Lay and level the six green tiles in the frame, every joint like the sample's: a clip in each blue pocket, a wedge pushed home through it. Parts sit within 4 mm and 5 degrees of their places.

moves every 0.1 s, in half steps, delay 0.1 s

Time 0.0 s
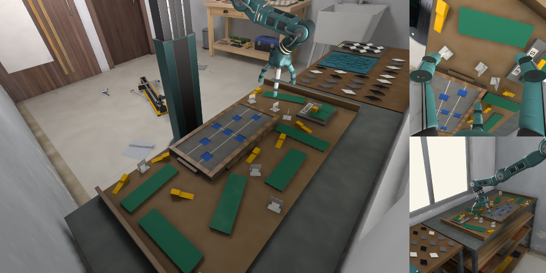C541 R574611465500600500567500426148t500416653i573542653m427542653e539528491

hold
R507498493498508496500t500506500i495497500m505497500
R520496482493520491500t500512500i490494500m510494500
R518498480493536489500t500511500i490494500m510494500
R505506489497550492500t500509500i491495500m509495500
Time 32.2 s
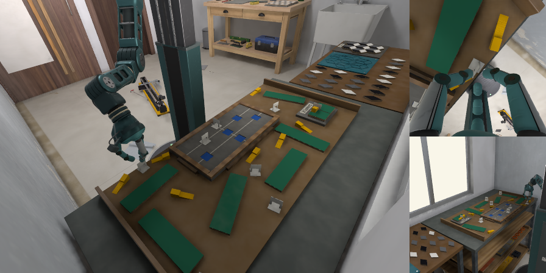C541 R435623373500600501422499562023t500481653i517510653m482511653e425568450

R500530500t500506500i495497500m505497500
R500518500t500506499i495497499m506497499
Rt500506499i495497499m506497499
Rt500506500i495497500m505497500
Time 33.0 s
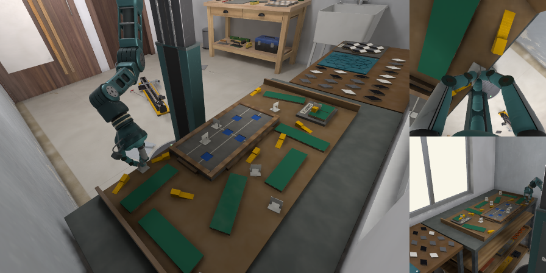C541 R435630373500600500422499562005t500489653i510506653m492505654e425568450

Rt500513494i487492493m509495493
Rm510494494
Rt500511495i490493495m510494494
R500496500i491494495m509494494
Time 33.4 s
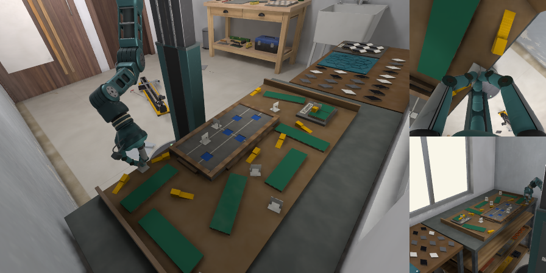C541 R435630373500600500422499562001t500491653i507504652m493504652e425568450

R500474500500502500500t500510495i493494495m508495495
R506448501500502502500t500510496i493495496m507495496
R526426504498502504500i494495496m506495496
R555420507499504506500t500509496i494495497m506495497
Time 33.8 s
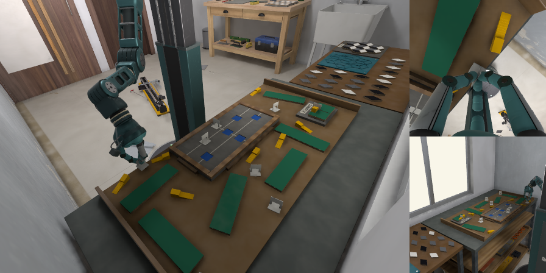C541 R436625373499600500422499563001t500490653i507504652m493504652e425569450

R589444512501504508500i495495496m506495496
R618476513501504508500i495495496m506495496
R632496516501504508500i495494496m505495496
R636498516501506506500i495494497m505495497
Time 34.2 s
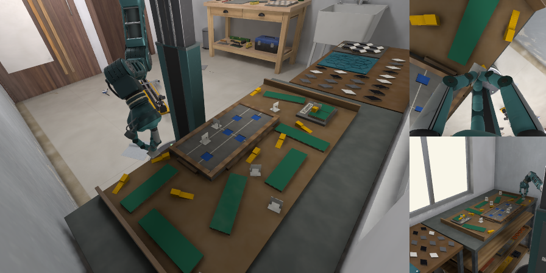C541 R449614375495600500424496565001t500490654i508504652m493504653e434569451

R634500518501506506500i495494497m505495496
R630504518499504506500i495494497m505495497
R618518515499504506500i496494497m505495497
R597536511499504506500i496494497m504495497
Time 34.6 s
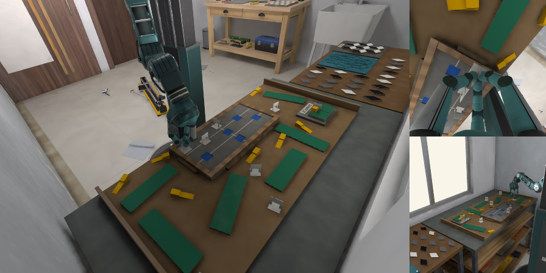C541 R479614379489599500427492568001t500490654i508504652m493504652e448566451

R559550507i496494497m504495497
R524550504500500502500i496494497m504495497
R502534502500500500500i496494497m504495497
Ri496494497m504495497
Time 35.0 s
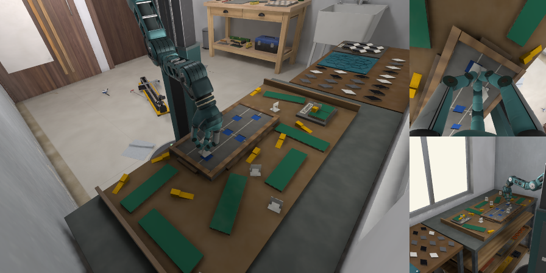C541 R493623381485599501428489569002t500490654i508504652m492504653e456562450

Ri496494497m504495497
Ri496494497m504495497
Ri496494497m504495497
Ri496494497m504495497
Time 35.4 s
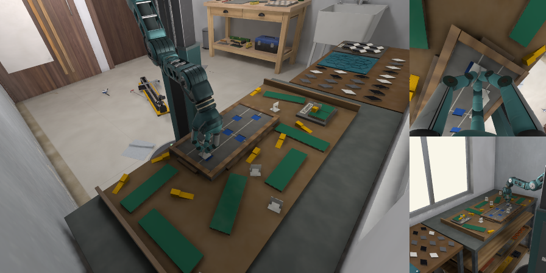C541 R493624381486599500428489569002t500490654i508504652m492504653e456562450

Ri496494497m503495497
Ri496494497m503495497
Ri496494497m503495497
Ri496494497m503495497
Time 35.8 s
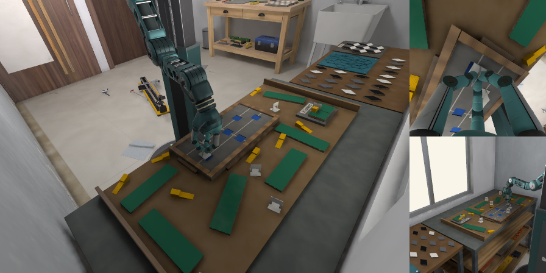C541 R493624381486599500428489569002t500491654i508504652m492504653e456562450

R500500500498500500500t500510495i496494497m503495497
R500502502493498495500i496494497m503495497
R500504504489498489500i496494497m503494498
R500506504491498491500t500508496i493496496m507496496
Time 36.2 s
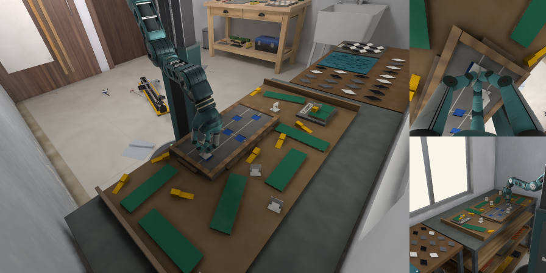C541 R493625381488599497428493569002t500491653i508504652m492505652e455563451

hold
R504504500498500498500
R506506499
R508506501
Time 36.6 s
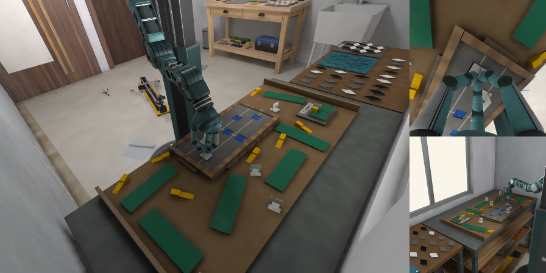C541 R494625381491599494427498569001t500490654i508504652m493504652e453566454

R508502499
R502504502501500492500
R496506502501500484500
R492510501500500480500
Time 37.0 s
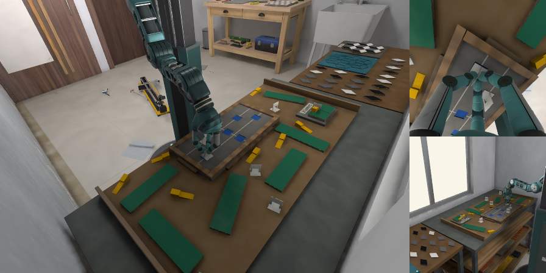C541 R494626381495600494427500569001t500490654i508504652m493504652e453566454

R490510501500500482500
R494508501501500488500
R498504500
hold
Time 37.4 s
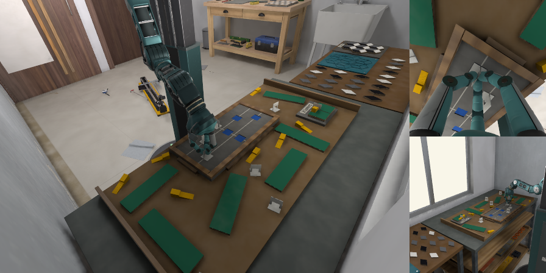C541 R493627381505600493428508569001t500490653i507504652m493504652e449569456

hold
Rt500506497i495497497m505497497
Rt500498498i503501499m498501499
Rt500489499i511506500m489506500
Rt500486500i513508501m487508501
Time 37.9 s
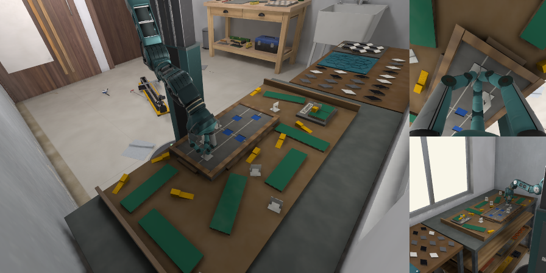C541 R493627381505600494428508569002t500489653i508504652m492504652e449569456

Rt500488500i512507501m488507501
Rt500494500i506504501
hold
Rm499500500
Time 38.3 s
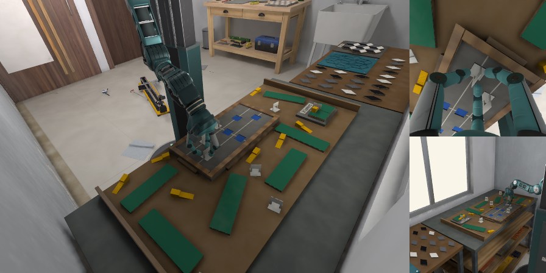C541 R493627381505600494428508569032t500475652i521512652m479512652e449569456

hold
R500498500t500501500
R500494500
R500488500
R498480500
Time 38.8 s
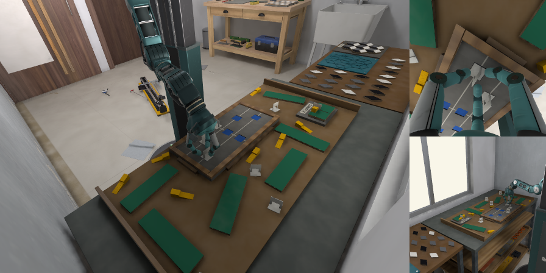C541 R493627381505600494428508569032t500476652i521512653m479512652e449569456

R500474500
R507466507500498500500
R522458520500494500500
R542450540502488502500
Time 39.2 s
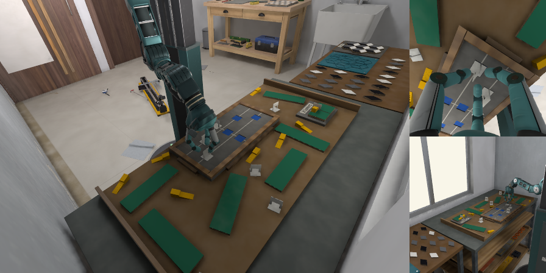C541 R493621381505600494427508568032t500476652i521512653m479512652e449569456

R566442560502480502500
R583436575500476504500
R590432582500476504500
R592430584502474504500
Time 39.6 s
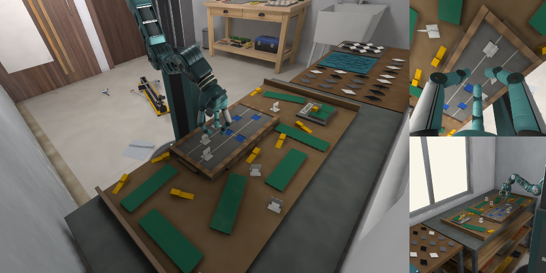C541 R505610392504600495419507559032t500476652i521512653m479512652e454570460

R592428584502474502500
R594428584502474502500
R592430584502474502500
R594428584502474502500
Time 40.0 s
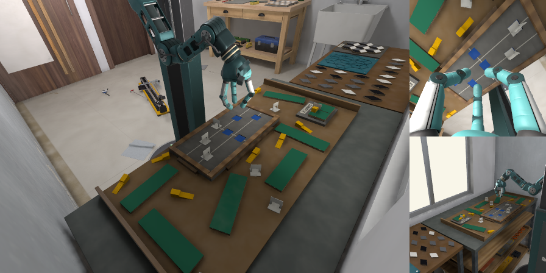C541 R524595410503600496410505544032t500476652i521512653m479512652e465566463

R594430584502474502500
R594430586502474502500
R592430586502474502500
R592428584502476502500
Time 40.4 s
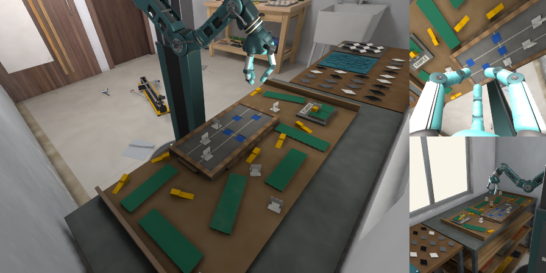C541 R544581427502600497403503526032t500476652i521512653m479512652e479558465

R592428584502476502500
R590432582502476502500
R586436578502476502500
R575444567502478502500
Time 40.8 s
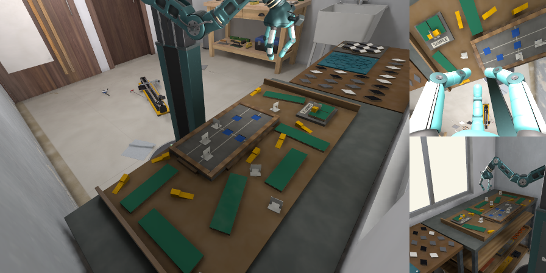C541 R563567445500600499400500509032t500476652i521512653m479512652e494544470

R557454551502484500500
R535472533502490498500
R513488515
hold
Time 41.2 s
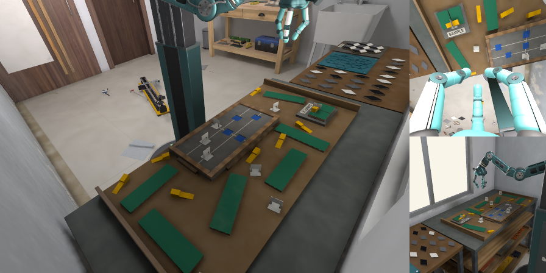C541 R575557456499600500400499497032t500476652i521512653m479512652e503531474

R500500498500500500500
R500500498
hold
R500502500
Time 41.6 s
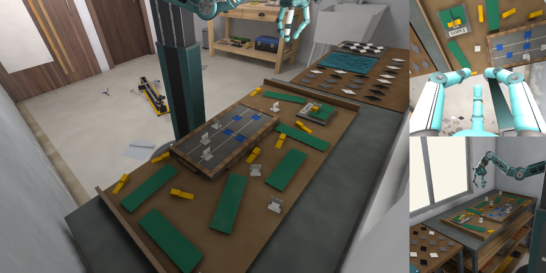C541 R575557456500600500400500496032t500476652i521512653m479512652e503530475

R498508500e500510500
R498518500e500520500
R498528500e500530500
R500536500e500536500
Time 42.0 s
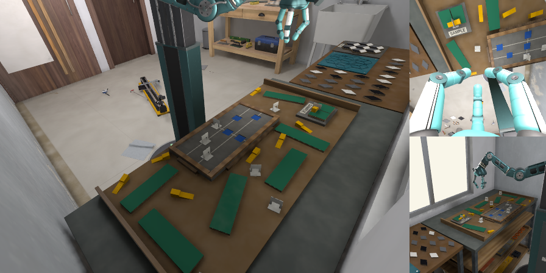C541 R575559456500600500400500496032t500476652i521512653m479512652e503532475

R500546500e500544500
R500554500e498550500
R500552500e498548500
R500544500e500544500
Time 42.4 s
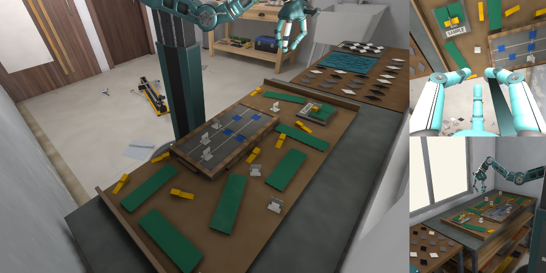C541 R575568456500600500400500496032t500476652i521512653m479512652e502541475

R500544500e500544500
R500542500e500544500
R500546500e500546500
R500546500e500546500
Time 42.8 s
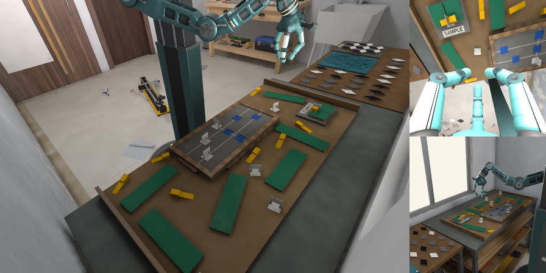C541 R575578456500600500400500496032t500476652i521512653m479512652e502551475

R498544500e500546500
R500542500e500544500
R500546500e500546500
R500548500e500546500
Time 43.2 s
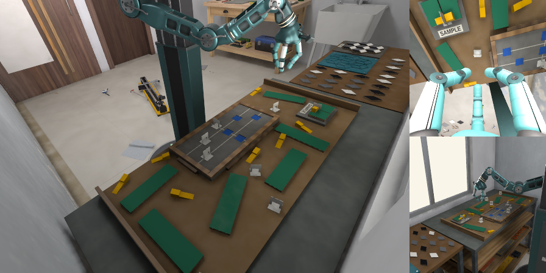C541 R575587456500600500400500496032t500476652i521512653m479512652e502560475

R500544500e500546500
R500542500e500544500
R498542500e500544500
R498544500e500544500
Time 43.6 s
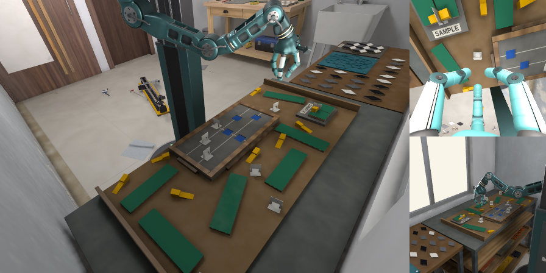C541 R575596456500600500400500496032t500476652i521512653m479512652e502569475

R500544500e500544500
R500544500e500544500
R500540500e500542500
R500542500e500544500
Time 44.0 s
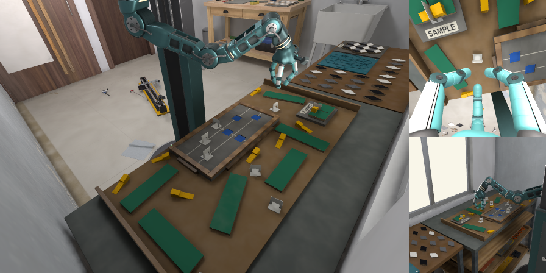C541 R575606456500600500400500496032t500476652i521512653m479512652e502578475

R500544500e500546500
R500546500e500546500
R500540500e500542500
R500532500e502536500
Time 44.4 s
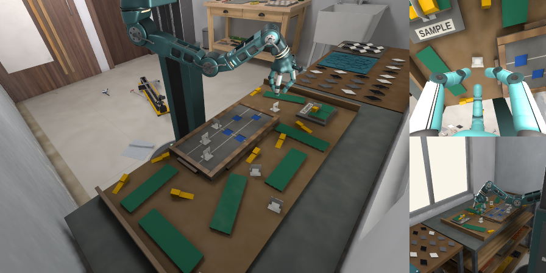C541 R575615456500600500400500496032t500476652i521512653m479512652e502588475

R500520500e502526500
R500510500
hold
hold
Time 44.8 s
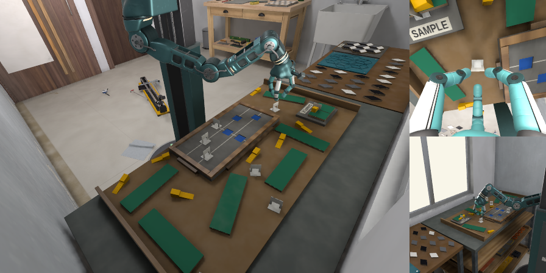C541 R575619456500600500400500496032t500476652i521512653m479512652e503593474

hold
hold
hold
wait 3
R500514502500498500500t500505500i495497500m504498500
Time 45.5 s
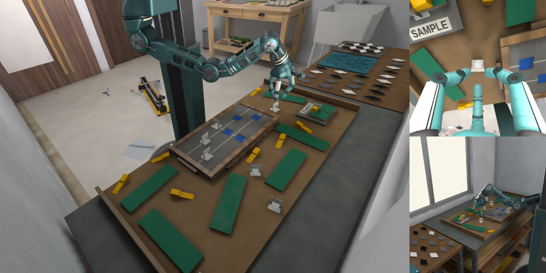C541 R575619456500600500400500496032t500476652i521512653m479512652e503593474

R500528502
R498538500500498500500t500505500i495497500m504498500
R500536500500498498500t500505500i495497500m504498500
R500534500t500505500i495497500m504498500
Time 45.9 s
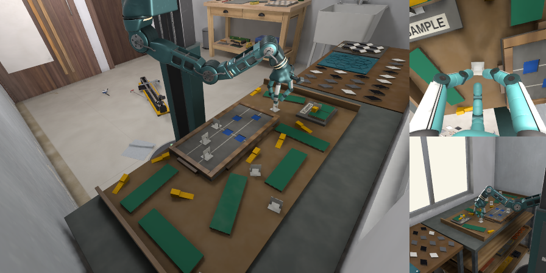C541 R575625456500600500400500495022t500482652i516509653m482510652e502595475

R500530500t500505500i495497500m504498500
R500520500t500505500i495497500m504498500
Rt500505500i495497500m504498500
Rt500505500i495497499m504497500
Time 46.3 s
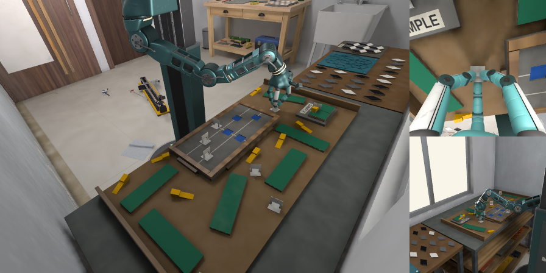C541 R575630456500600500400500494010t500488653i511506653m487508653e500599475

Rt500505500i494497499m504497500
Rt500505500m505497500
Rt500502498i497498498m503498498
Rt500505496i493496495m507496495
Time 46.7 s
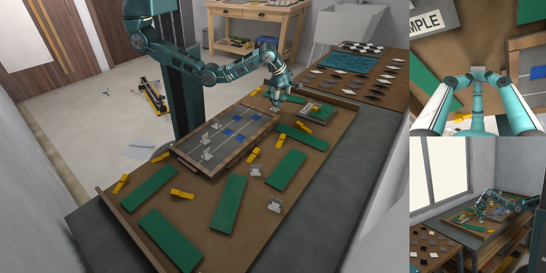C541 R575630456500600500400500494002t500492653i507504653m489506653e500599475

Rt500508494i489494492m511494492
Ri489494493
Rt500508496m510494494
R498496500t500507497i490495494m509495495
R498474500498496500500t500506497i491495495m508495495
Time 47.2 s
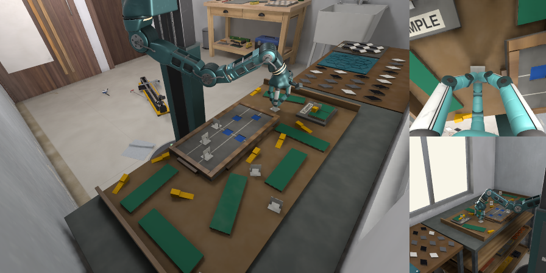C541 R575630456500600500400500494000t500493651i506504652m491505652e500599475

R494446497496494500500i492495495m508496496
R476422484494490501500t500505497i493496496m507496496
R453418468492486501500
R423444445490484501500t500505498
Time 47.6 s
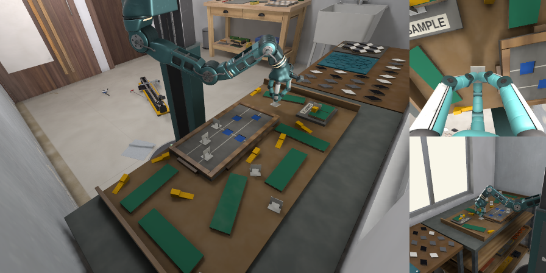C541 R573621455500600497400500490001t500492652i506504652m490505652e501596474

R401482429488482501500
R399518429490484503500m506496497
R416538439490484503500i494496496
R446552463492488505500
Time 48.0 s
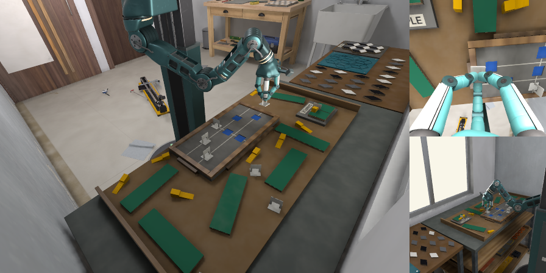C541 R556614442502599489402499479001t500492652i506504652m490506652e495602466

R476554484494492503500
R494534497
R498514500
hold
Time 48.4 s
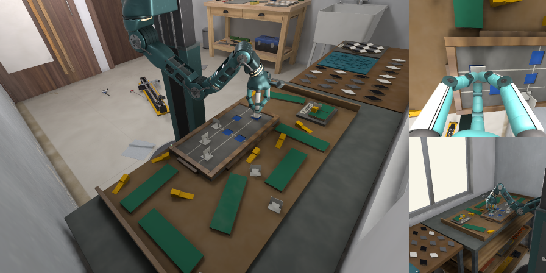C541 R549624437501599485404497472001t500492652i506504652m490506652e489610465

hold
hold
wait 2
R502504500502500502500
R502508502502498504500
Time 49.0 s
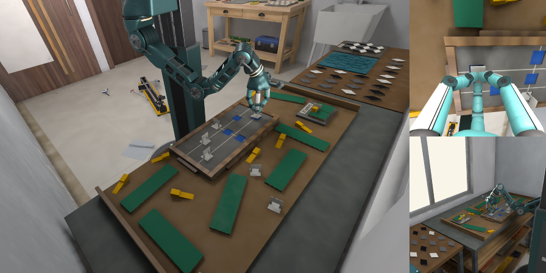C541 R549624437501599486404497473001t500492652i506504652m490506652e489610465

R502508504502498504500
R501504506
R501502506
R499504506502500500500t500504498
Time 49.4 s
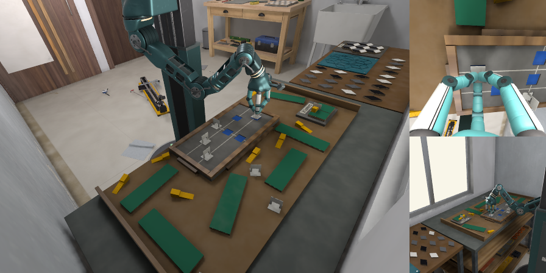C541 R549625438499599487404495472001t500492652i506504652m490506652e489610465

R500504502508500499500
R500504496516500501500
R499506490520500500500
R499508488518500500500
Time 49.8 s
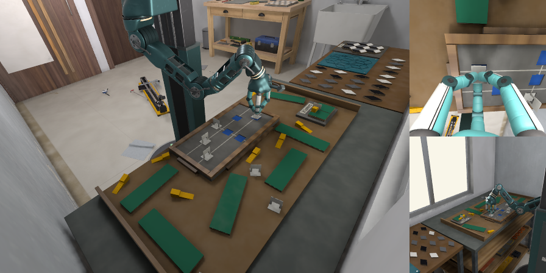C541 R549626438499600492404497472001t500492652i506504652m490506652e489609464

R499506492512500501500
Ri494497497m505497497
Rm506496497
hold
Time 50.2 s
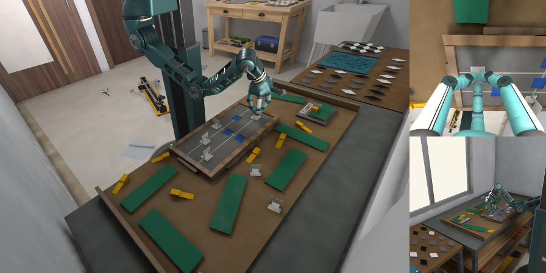C541 R549627437499600501404499471001t500492652i507504652m490506652e488607461

hold
Rt500499499i499499498m502499498
Rt500490500i508504500m494503500
Rt500485500i514508500m489506500
Rt500485501i514508501m489507501
R500498500t500492501m493504501
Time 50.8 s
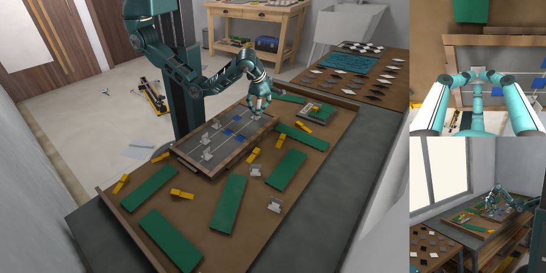C541 R549627437498600501404499471009t500487652i510506651m488507652e488607461

Ri504502501
hold
hold
R500498500
R500496500
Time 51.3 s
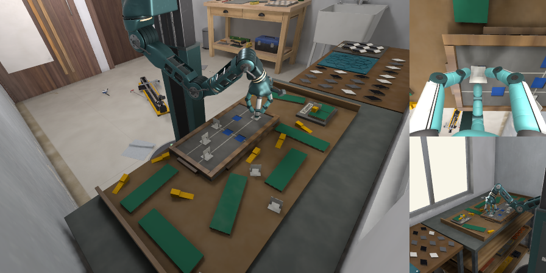C541 R549627437499600501404499471032t500476653i521512653m479512653e488607461

R500490500
R500484500
R500476500
R498470500500502498500
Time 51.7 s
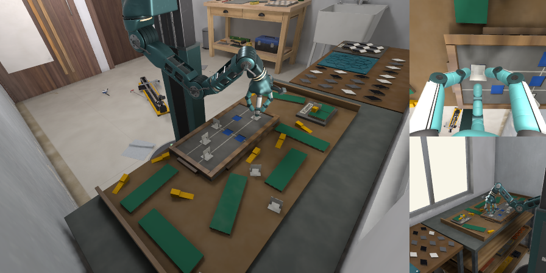C541 R549625437498600501404499471032t500476653i521512653m479512653e489606460

R486464497495504494500
R465464491489508489500
R432476480482514480500
R401490471475518472500
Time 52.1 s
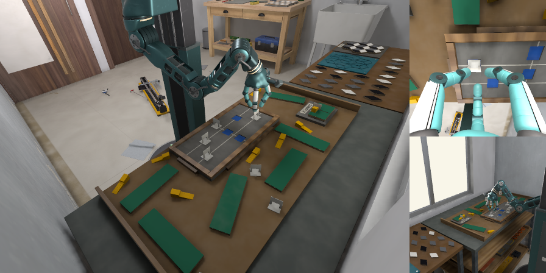C541 R545618436505600496403503475032t500476653i521512653m479512653e488606460

R378500465473522466500
R370502464472524462500
R374504465474522462500
R387506468477518466500
